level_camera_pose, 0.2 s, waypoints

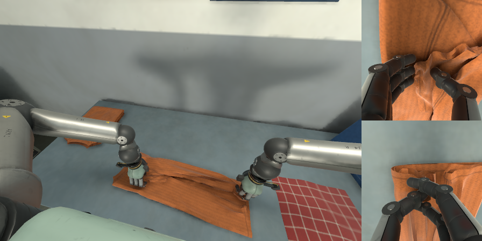R 286 645 184, -1 100 -3, -21 -3 -98, 0, tips 0 2 141, 23 -14 140, 0 16 150, -23 -13 140. L -196 667 252, 1 100 -3, 19 2 98, 25, tips 0 24 145, 23 -19 147, 0 -19 147, -23 -20 147. Base. Head 12 45. Camera 694, 0 71 71, 100 0 0
R571661296499600497479497402000t500500500i500500500m500500500r500500500 L451667313501600497519502598025t500500500i500500500m500500500r500500500 B500500500 E500500

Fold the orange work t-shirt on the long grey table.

Rt500518487m500475490r500498499 L451667313501600497519502598015t500495500i500506500m500506500r500506500
